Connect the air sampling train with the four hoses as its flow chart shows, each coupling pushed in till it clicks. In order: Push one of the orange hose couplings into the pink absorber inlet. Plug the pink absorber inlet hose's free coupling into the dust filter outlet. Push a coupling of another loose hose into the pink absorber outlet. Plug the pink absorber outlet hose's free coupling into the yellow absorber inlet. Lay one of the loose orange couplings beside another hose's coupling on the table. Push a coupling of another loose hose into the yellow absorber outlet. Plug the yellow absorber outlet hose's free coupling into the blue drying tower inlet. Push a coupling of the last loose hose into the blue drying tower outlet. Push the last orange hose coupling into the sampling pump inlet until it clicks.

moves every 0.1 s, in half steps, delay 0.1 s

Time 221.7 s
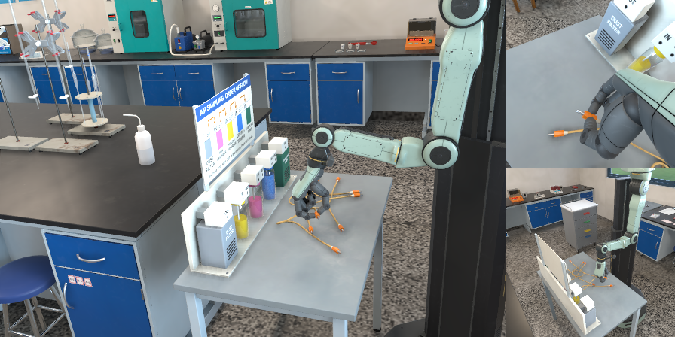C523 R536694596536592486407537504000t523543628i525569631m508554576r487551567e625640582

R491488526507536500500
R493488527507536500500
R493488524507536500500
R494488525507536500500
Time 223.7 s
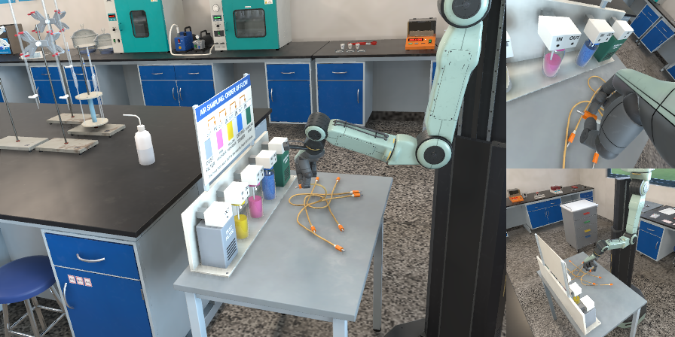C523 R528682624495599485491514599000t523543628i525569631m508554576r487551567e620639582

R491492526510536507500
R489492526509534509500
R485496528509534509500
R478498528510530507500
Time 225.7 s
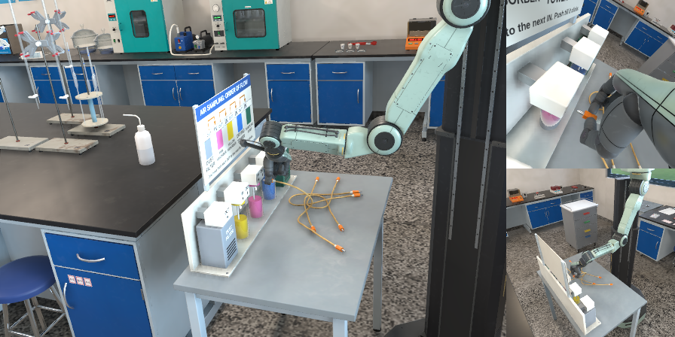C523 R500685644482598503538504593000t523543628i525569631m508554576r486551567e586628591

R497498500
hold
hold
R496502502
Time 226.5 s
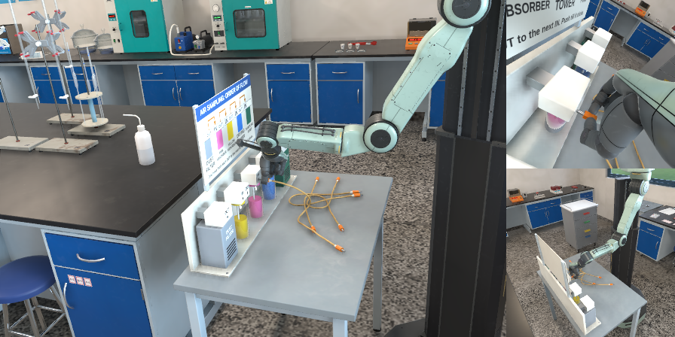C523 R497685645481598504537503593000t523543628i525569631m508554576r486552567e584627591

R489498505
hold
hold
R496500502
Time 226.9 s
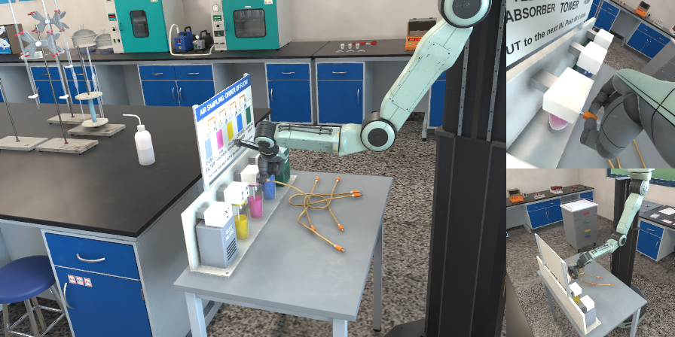C523 R495684645481598504537503593000t522543628i524569631m508554576r486552567e582626592

hold
hold
R490500503
R486500502499500502500
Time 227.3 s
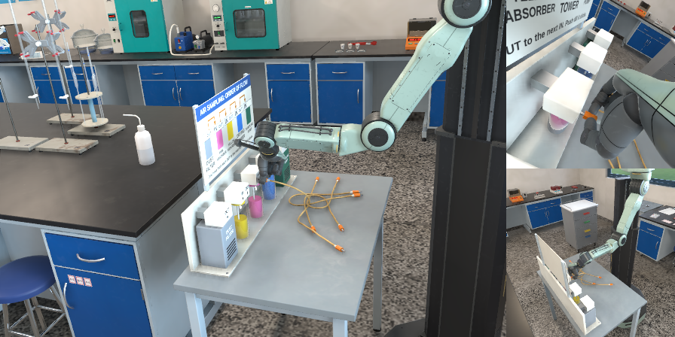C523 R495685645481598504537503593000t522543628i524569631m508554576r486552567e582626592

R482498504493500503500
R479498505487500505500
R477498505481500509500
R475498507479500509500
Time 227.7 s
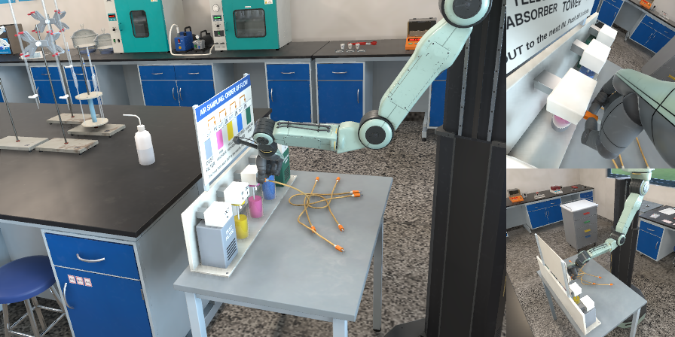C523 R494685646478598497537511592000t521543628i524569631m508554576r486552567e581625593

R475498507479498509500t505521488i505478486
R482500504480498508500
R490498503487498505500
R498500503
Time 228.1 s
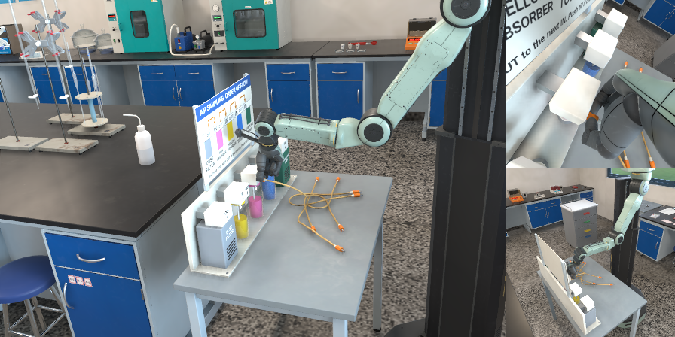C523 R492684646473595483536527589000t521543628i524569631m508554576r486552567e581624597

R502500501
R504500501
hold
R502500501500500500500
hold
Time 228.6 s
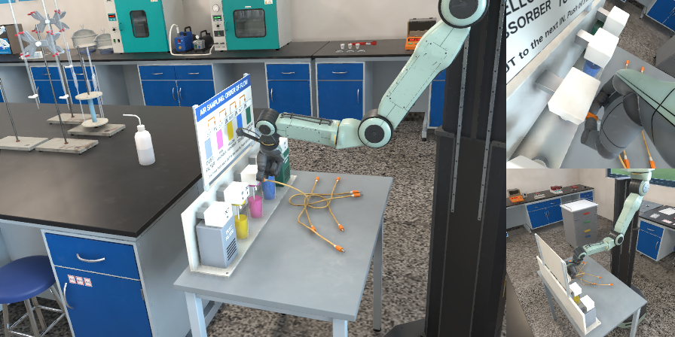C523 R493684646472594482535528589000t522543628i524569631m508554576r486552567e583625597

hold
Rt501511494i502488493
R499500502t500499500i500499500
Ri500501500
hold
Rt501500500i500501500
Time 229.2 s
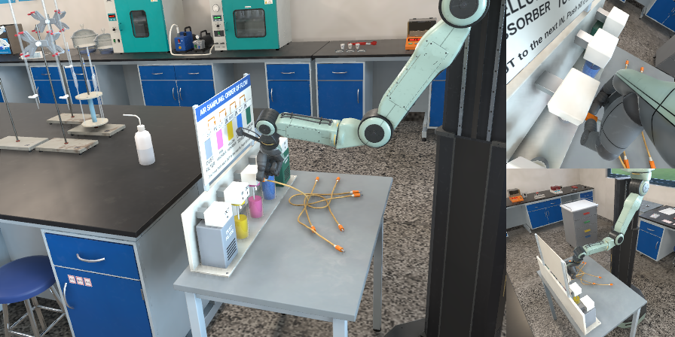C523 R493684646472594482535528589002t521541628i524569631m508554576r486552567e582625597

Ri500501500
Rt500496500i499505500m500500501r500500501
Rt501491500i499511499m500499506r500498505
Rt501490500i499508499m500500507r501497508
Rt501496500m500500507r501497508
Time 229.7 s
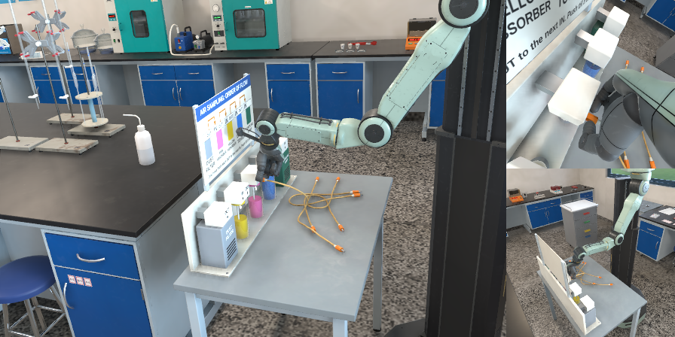C523 R493684646472594482535528589012t522534628i523578630m508553580r486550571e582625597

R504490501t500501500i500499500m500500507r500499506
R512470504i500499500m500499506r500500504
R522456503500496500500
R534454497498486499500
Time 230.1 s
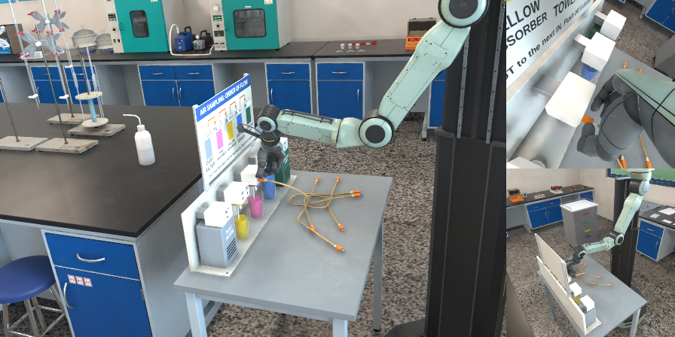C523 R494680647472594482535528590014t522533628i523579630m508552588r486548579e583625597

R542462493496476499500m500500501r500500501
R541472487497468500500
R540484482497464500500
R539494479497462498500
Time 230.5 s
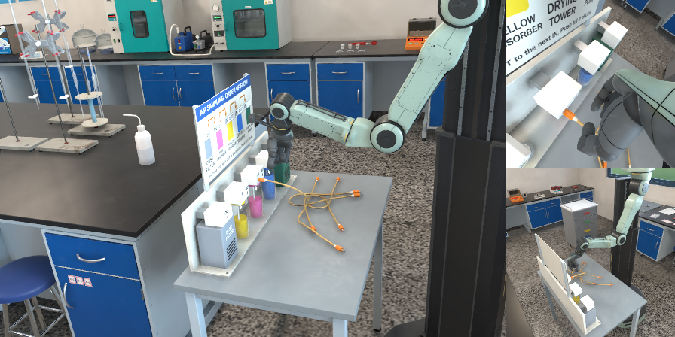C523 R503672644476594475517529594013t522533628i523579630m508552589r487548580e591630596

R536502477497462498500
R532506476496464499500
R528510478497464500500
R523512477499464502500
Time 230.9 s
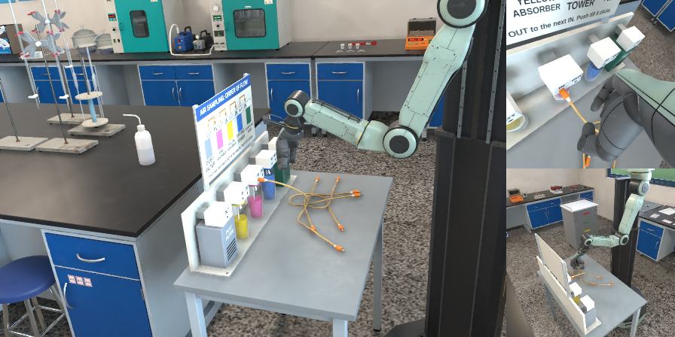C523 R511673639485593467489531594013t522533628i523579630m508552589r487548580e601634594

R523514475499464502500
R523516475499464502500
R521516473499466502500
R520518475498466503500
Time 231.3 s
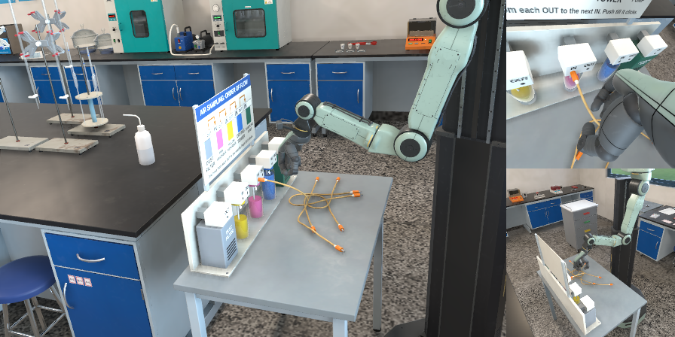C523 R517676633494593464463531588013t522533628i523579630m508552589r487548580e608636591

R520518475498464503500
R519518474499464502500
R520520472499464502500
R518520471499464504500
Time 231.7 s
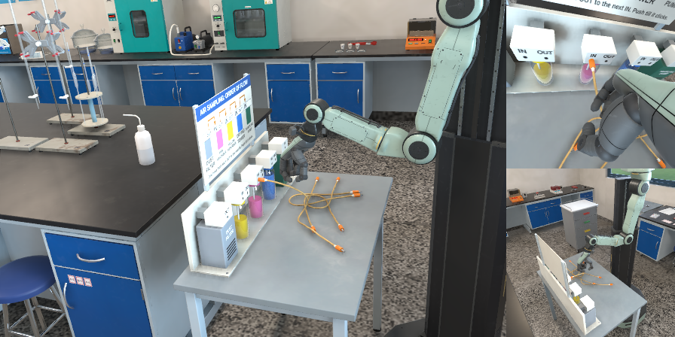C523 R522680627503593463440531574013t522533628i523579630m508552589r487548580e614638589

R518520471499464504500
R520520472499466504500
R519520474499466504500
R520520472499464504500
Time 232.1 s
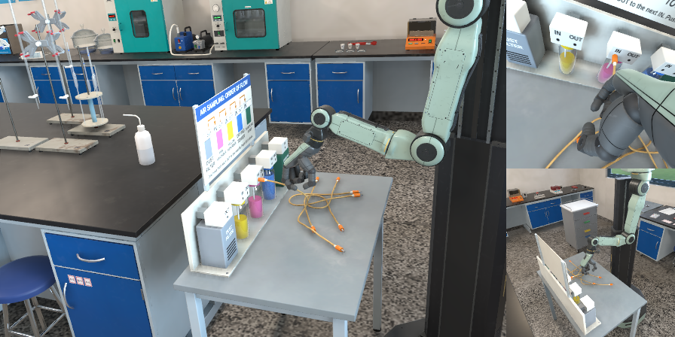C523 R526685621510593465421529554013t522533628i523579630m508552589r487548580e620639587

R520520472501464506500
R520522472501466506500
R520520472498466506500
R521520471498464506500
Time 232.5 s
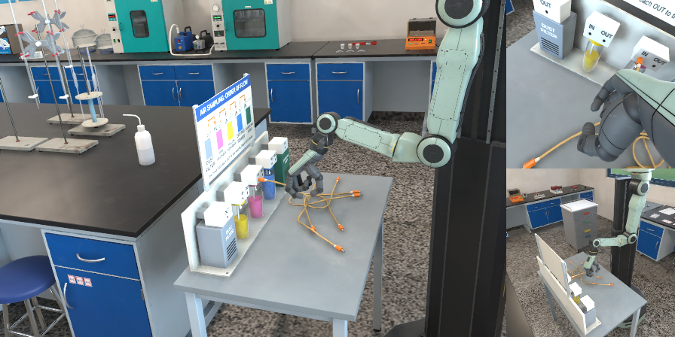C523 R531689615515594469408525530013t522533628i523579630m508552589r487548580e624639584

R522522472500464507500
R521520473500466507500
R521520473500466507500
R522522472500466507500
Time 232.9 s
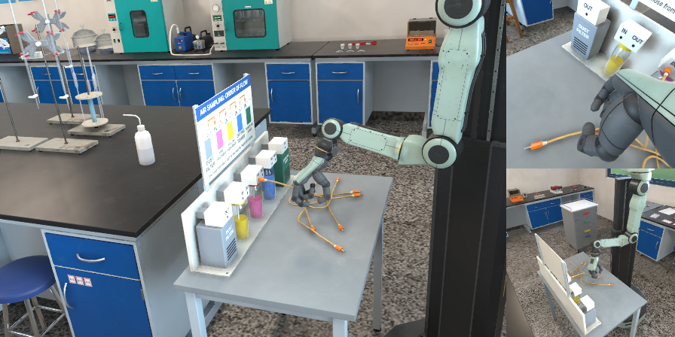C523 R536694609518595473402520504013t522533628i523579630m508552589r487548580e627640582

R522524472499466509500
R522524472500466510500
R522524472500466510500
R525526471497466510500
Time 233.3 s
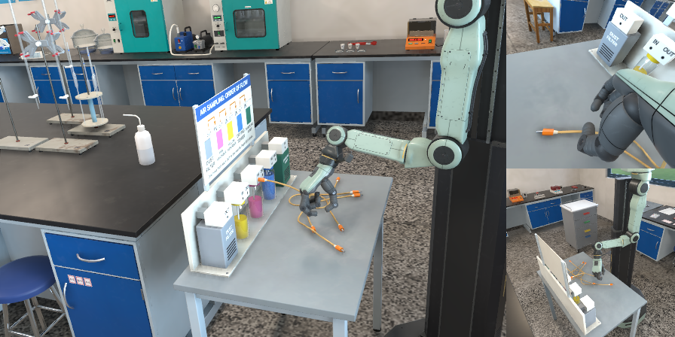C523 R541699603518596479404513477013t522533628i523579630m508552589r487548580e630640581

R524530473497466510500
R523534475499466512500
R522538476499468512500
R519542479499472509500
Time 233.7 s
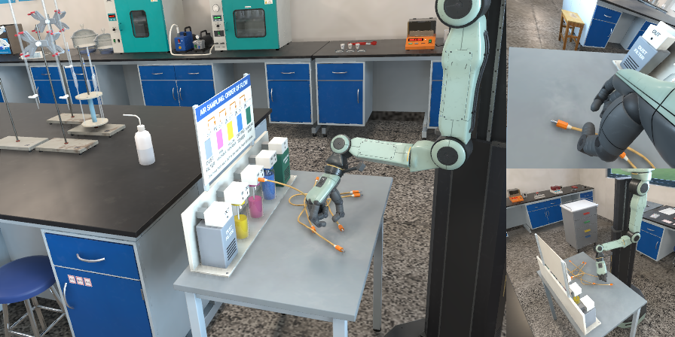C523 R546706597515597482412505452013t522533628i523579630m508552589r487548580e633640579

R514544483500478507500
R510544490499488504500
R506536495499496502500
R503518500
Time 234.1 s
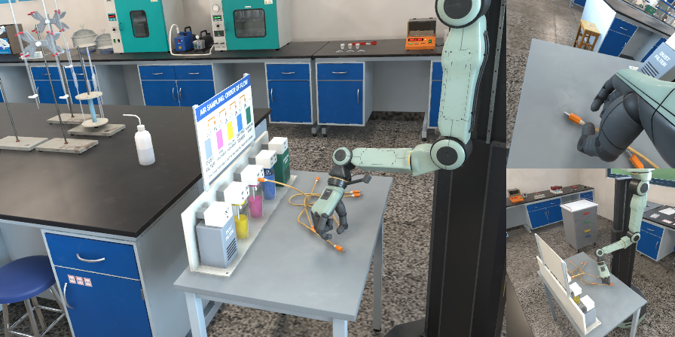C523 R549716594513598483420500441013t522533628i523579630m508552589r487548580e632640579

R500504500500500500500
hold
hold
R507512483498506499500
R513526468498510499500
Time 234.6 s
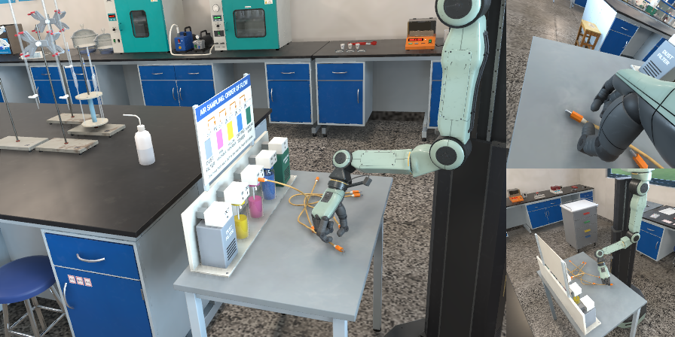C523 R549717594512598483420500440013t522533628i523579630m508552589r487548580e632640580

R511530474500508500500
R504526491t500501500i500499500
R501520498
R499510502t500506498i501495498m500500497r500500498
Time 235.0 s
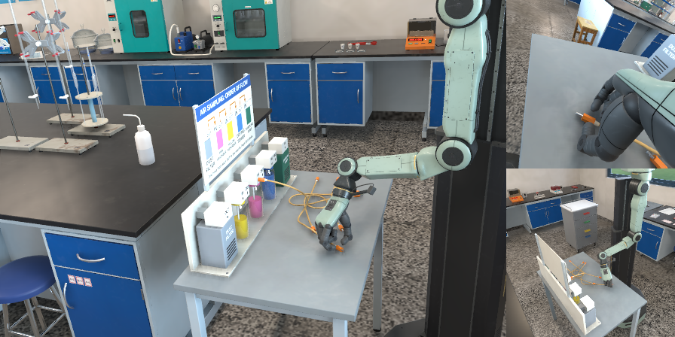C523 R551723589512598482417500445013t522533628i523579630m508552589r487548580e635640578

R499504502t500501500i500500501m500501500r500501500
Rt500503499i500497499m500500499r500500499
Rt500498501i500501501m500500502r500500501
Rt500501500i500497499m500500501
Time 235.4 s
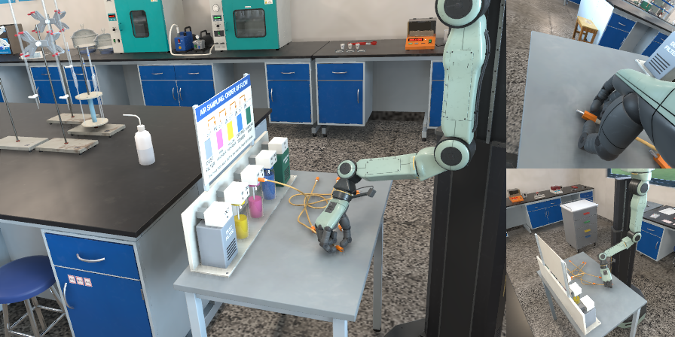C523 R551725589512598482417500445009t522537628i523577630m508553588r487549579e635640578

Rt501508498i502491497m500500498r500500498
Rt500501501i500498501m500500501r500500501
Rt500502501i500498502m500500501r500500501
Rt500499500i500499500r500500501
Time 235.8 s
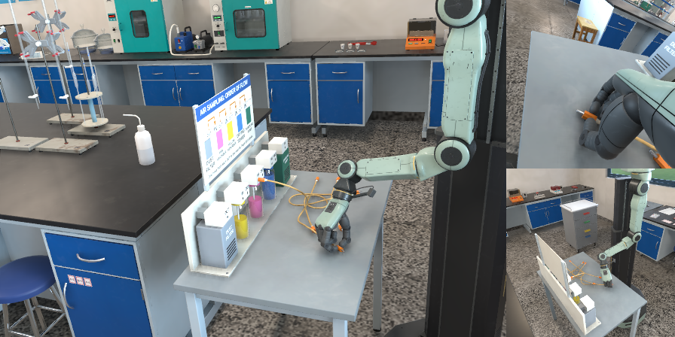C523 R551725589512598482417500445002t523541627i525571629m508552588r487549578e635640578

Rt500502499i501496498m500500498r500500498
Rt500503498i501495498m500500497r500500497
Rt500504499m500500497r500500497
Rt500504499i500496499m500500497r500500498
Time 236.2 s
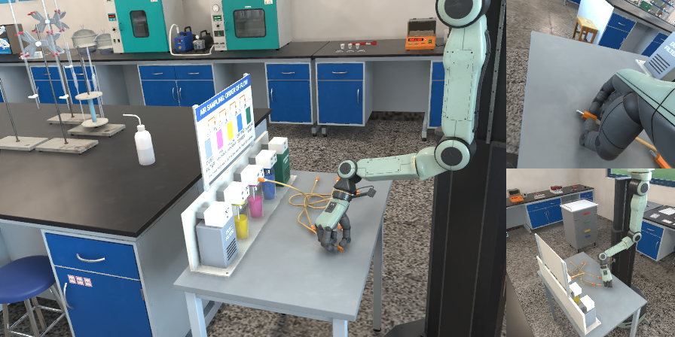C523 R551725589512598482417500445001t523541627i525570629m508552587r487549578e635640578

R500502500t500505499i500495499r500501498
Rt500506498i501494498
Rt500507497m500500499
Rt500508497i501493496r500500499
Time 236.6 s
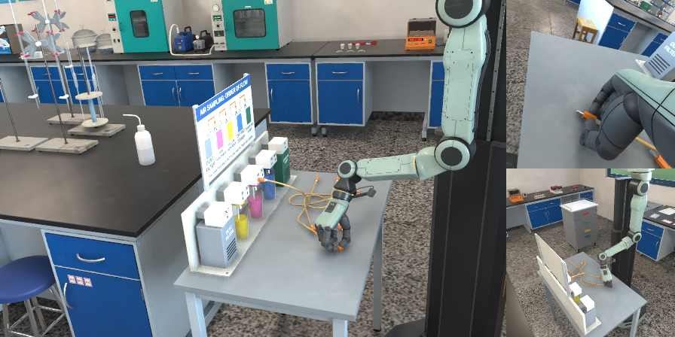C523 R551725589512598482417500445000t523541628i524569630m508552585r487549575e635640578

Ri501492496m500500499
Rt501509497m500500499r500500499
R500498500
R501478498t501510496i502490495m500500499r500500499
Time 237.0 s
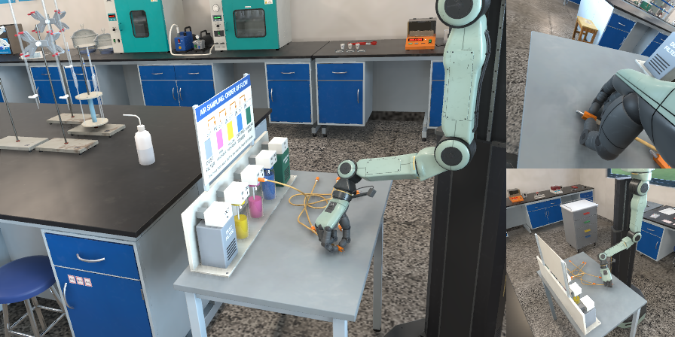C523 R551725589512598482417500445000t523541628i524569630m508552583r487549574e635640578

R500456497
R490444500499508494500
R478442504499516492500t501511495i502488494m500500499r500500499
R470448501499524487500
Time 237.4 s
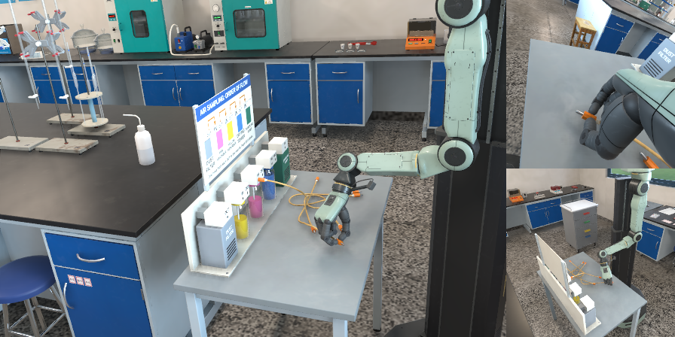C523 R550716589513597482415501447000t523542628i524569631m508552583r487549573e637640577

R468454497499530484500t501512494i502487493m500501499
R465460495499532484500
R462464495499532484500t501514493i503487491m500500499r500501499
R462468495500534486500
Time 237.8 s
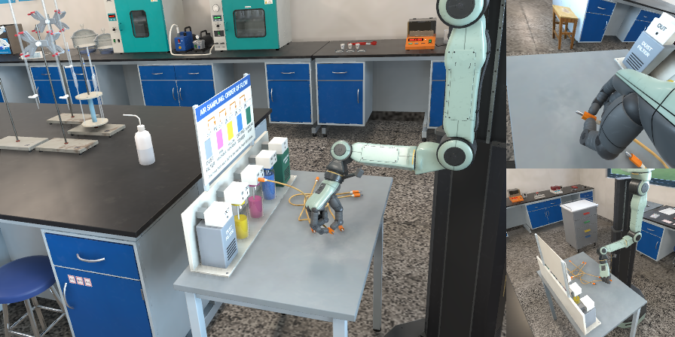C523 R543706589519596478407511466000t523542628i524569631m508553581r487549572e635640578

R461472497499536487500t502515493i503485491m500500499
R461474497499536487500
R465476495501534488500t502516492i503484490m500500499r500500499
R465476495501534491500
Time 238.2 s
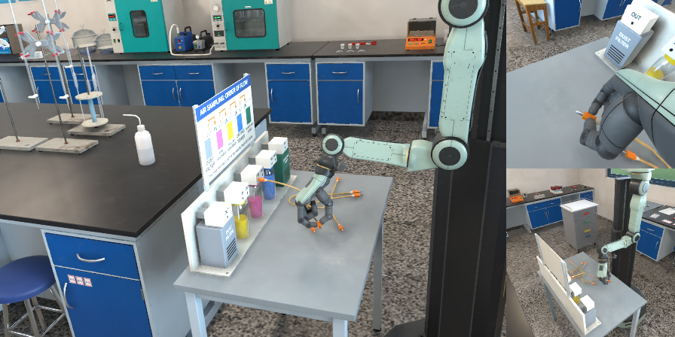C523 R535699587523593472403522492000t523542629i524569631m508553580r487550572e631640580

R466476493500536490500t501517491i502483489m500500499r500500499
R466478493500536490500
R466478493501536491500t502517490i500482488m500501499r500500499
R467480491501536491500
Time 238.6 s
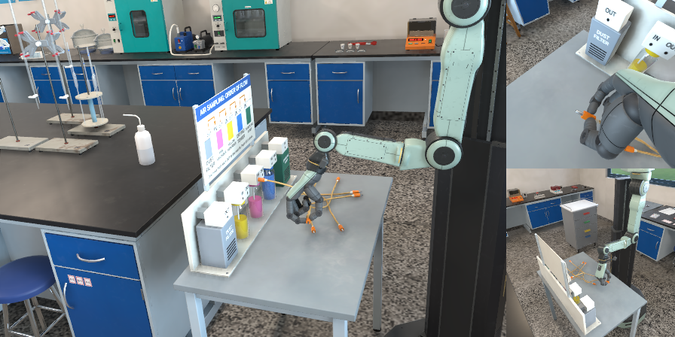C523 R527694586522591466406530519000t522542629i526569631m508553579r487550570e626640581

R465478490501536491500t503518490i502481487m500500499
R467478491503536492500t504519489m500500499r500501499
R470480491502536494500i503480486
R471480489502536494500
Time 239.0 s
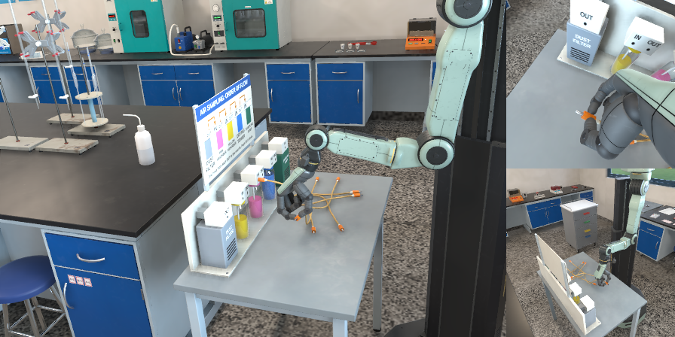C523 R519689583518591462418535545000t522542629i526569631m508554578r487551569e620639581

R471480489503538495500t503521488m500500499r500500499
R471482489503538495500
R471482489503536495500t503522487i505479485m500500499
R471482489502536497500
